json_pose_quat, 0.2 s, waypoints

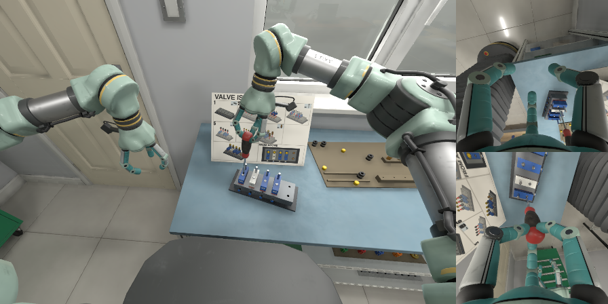R 525 -23 1036, -12 14 -98, -84 51 17, 14, tips 0 -12 143, 14 9 144, -15 9 144. L 439 274 980, 1 0 -100, 95 32 0, 63, tips 0 39 147, 34 -20 147, -34 -20 146. Base. Head 5 46. Camera 106 8 1393, 69 6 -72, 8 -100 0
{"right": {"position": [0.525, -0.023, 1.036], "rotation": [0.017, 0.488, -0.868, -0.091], "gripper": 0.014, "thumb": [0.000, -0.012, 0.143], "index": [0.014, 0.009, 0.144], "middle": [-0.015, 0.009, 0.144]}, "left": {"position": [0.439, 0.274, 0.980], "rotation": [0.002, 0.582, 0.813, 0.001], "gripper": 0.063, "thumb": [0.000, 0.039, 0.147], "index": [0.034, -0.020, 0.147], "middle": [-0.034, -0.020, 0.146]}, "base": [0.000, 0.000, 0.000], "head": [0.082, 0.798]}

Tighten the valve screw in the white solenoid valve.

{"right": {"position": [0.523, -0.025, 1.032], "rotation": [0.002, 0.342, -0.935, -0.092], "gripper": 0.001, "thumb": [-0.001, -0.009, 0.141], "index": [-0.012, 0.001, 0.129], "middle": [0.012, 0.004, 0.129]}, "left": {"position": [0.439, 0.275, 0.980], "middle": [-0.034, -0.019, 0.146]}, "base": [0.000, 0.001, 0.000], "head": [0.068, 0.798]}
